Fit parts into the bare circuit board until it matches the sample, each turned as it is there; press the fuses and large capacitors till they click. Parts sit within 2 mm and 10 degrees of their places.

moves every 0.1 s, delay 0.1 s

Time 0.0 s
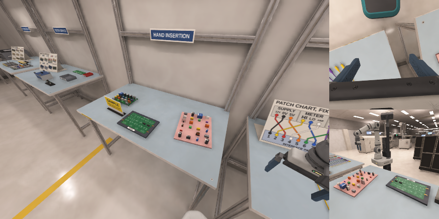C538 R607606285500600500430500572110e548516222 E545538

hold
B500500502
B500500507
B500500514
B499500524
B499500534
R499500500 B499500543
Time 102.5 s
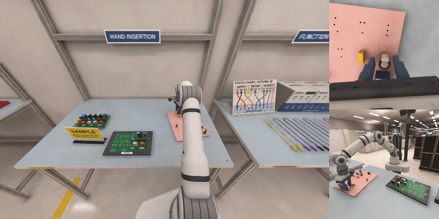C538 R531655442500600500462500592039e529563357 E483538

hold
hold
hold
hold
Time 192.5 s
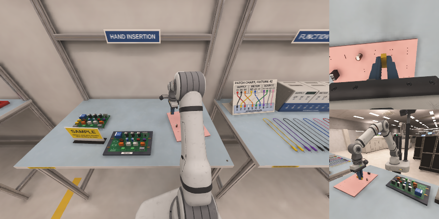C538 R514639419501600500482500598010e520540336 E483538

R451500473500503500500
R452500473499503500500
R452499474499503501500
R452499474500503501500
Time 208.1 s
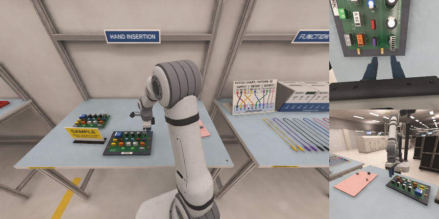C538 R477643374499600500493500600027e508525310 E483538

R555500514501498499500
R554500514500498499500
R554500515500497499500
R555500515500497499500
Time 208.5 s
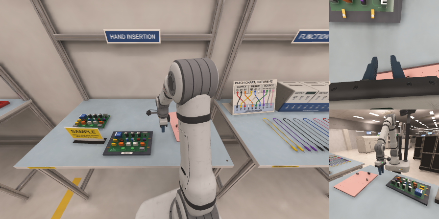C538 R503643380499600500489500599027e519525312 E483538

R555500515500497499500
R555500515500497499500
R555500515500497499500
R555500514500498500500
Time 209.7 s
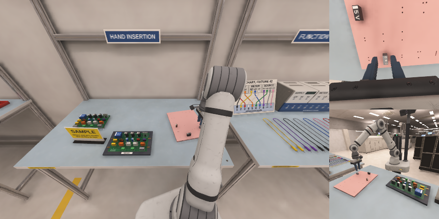C538 R568645397500600500480500598027e544533325 E483538

R505511502
R500506500
hold
hold
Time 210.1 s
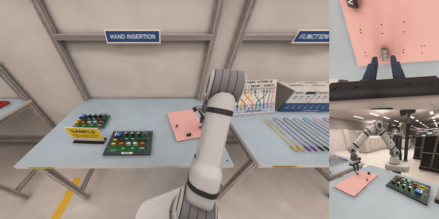C538 R572649398500600500480500598027e547536328 E483538

hold
R499507500
R499513501
R500516501
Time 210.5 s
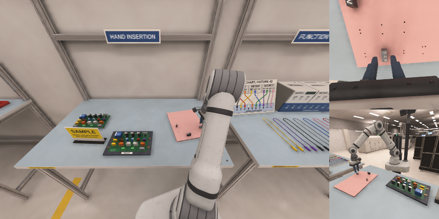C538 R572652398500600500480500598027e547537329 E483538

R500515500
R500512499
R500508500
hold
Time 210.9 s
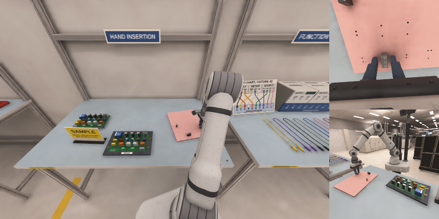C538 R572657398500600500480500598027e548539332 E483538

hold
R500499500500500500472
hold
hold
hold
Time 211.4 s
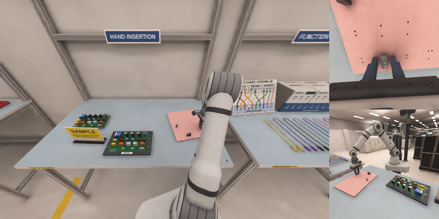C538 R572657398500600500480500598020e548539332 E483538

hold
hold
hold
hold
R500495499
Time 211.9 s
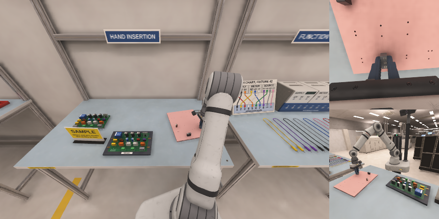C538 R572657398500600500480500598012e548539332 E483538

R499487499
R494473498
R487463496
R472465491
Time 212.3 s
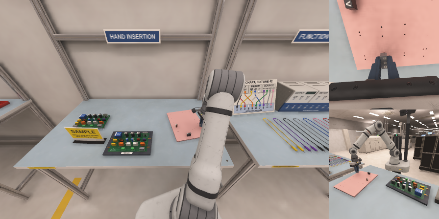C538 R569647397500600501480500598012e545534326 E483538

R458474487499501500500
R449485485
R447493484500501501500
R447498483500502501500
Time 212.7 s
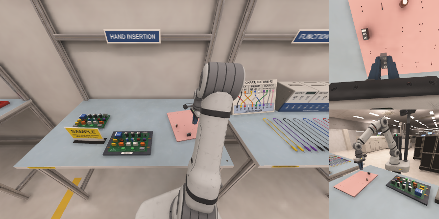C538 R552640392501600500481500598012e537529319 E483538

R446500483
R446500483500502501500
R446500483500503501500
R446500483500503501500
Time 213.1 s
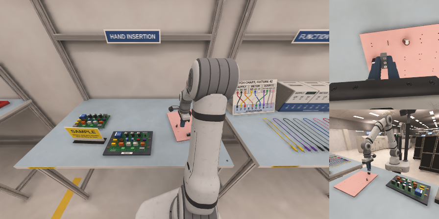C538 R529639384500600500484500599012e528525312 E483538

R446500484500503500500
R446500483499503500500
R446499483500503501500
R446500483500503501500
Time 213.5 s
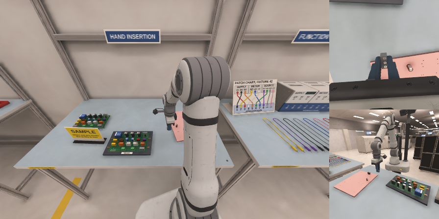C538 R506639377501600500489500599012e520523308 E483538

R446500483500503501500
R446500483
R446500483499502501500
R445500484499503501500
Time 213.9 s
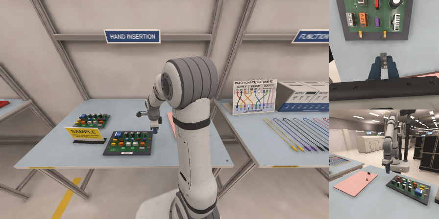C538 R479639369501600500493500600012e510523304 E483538

R445501484500503501500
R446500484500503501500
R446500483500503501500
R445500484500503501500
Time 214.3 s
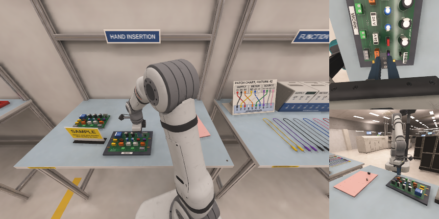C538 R459639363500600500497500600012e503524304 E483538

R445501483
R446501483499502500500
R447503484
R449507485500501501500
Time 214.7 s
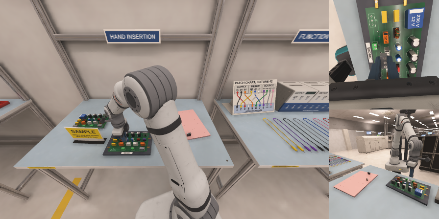C538 R436639355501600500500500600012e492527304 E483538

R454512486
R467518489
R481523494
R492520498
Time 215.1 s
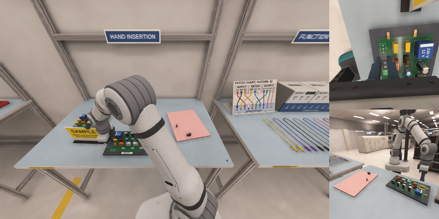C538 R418647350500600500501500600012e479535306 E483538

R498514500
R500506500
R501502500
hold
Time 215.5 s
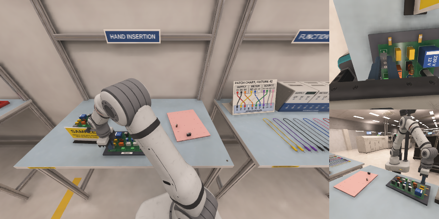C538 R418651350500600500501500600012e477536307 E483538

hold
R501504500
R501508500
R500509500
R500507500
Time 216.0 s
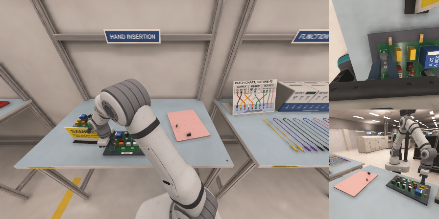C538 R418653350500600500501500600012e476537308 E483538

R500507500
R500507500
hold
hold
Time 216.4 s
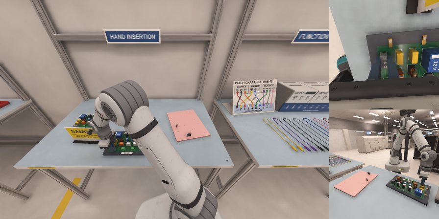C538 R418656350500600500501500600012e475538309 E483538

R501502500500500500510
R501502500500500500508
hold
R500501500
hold
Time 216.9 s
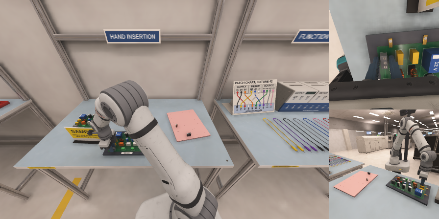C538 R418656350500600500501500600020e475538309 E483538

hold
R500488500
R500475500
R501461502
R502452505500500500540
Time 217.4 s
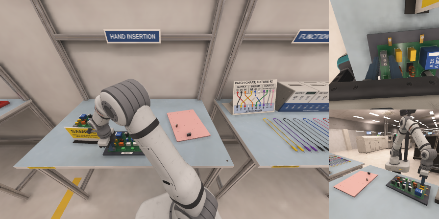C538 R418649350500600500501500600020e479535306 E483538

R505449511500500500540
R508450516500500500540
R511456521499500499540
R512462524499500499540
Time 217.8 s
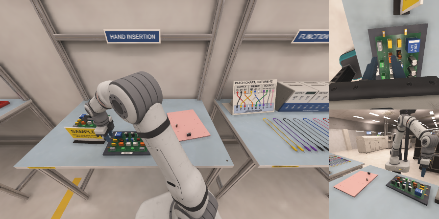C538 R420630354499600501501500600034e485530304 E483538

R511469522500500500540
R509476518501500500540
R507484512500500500540
R504490508500500500540
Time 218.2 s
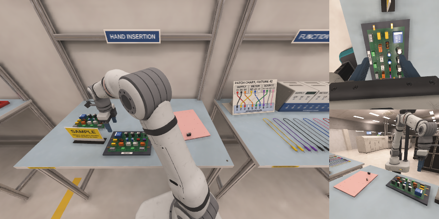C538 R425616363500600500501500600070e490529305 E483538

R502495504
hold
hold
hold
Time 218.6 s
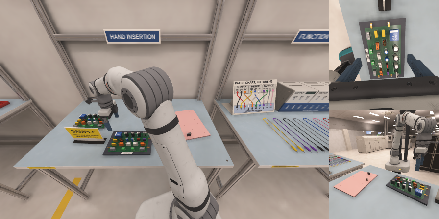C538 R426613366500600500501500600110e490529305 E483538

hold
hold
hold
hold
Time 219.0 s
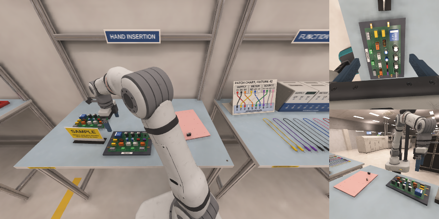C538 R426614366500600500501500600110e490529305 E483538

hold
hold
hold
hold
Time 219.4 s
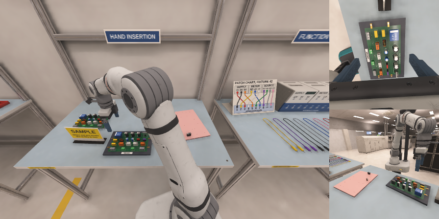C538 R426614365500600500501500600110e490529305 E483538

done
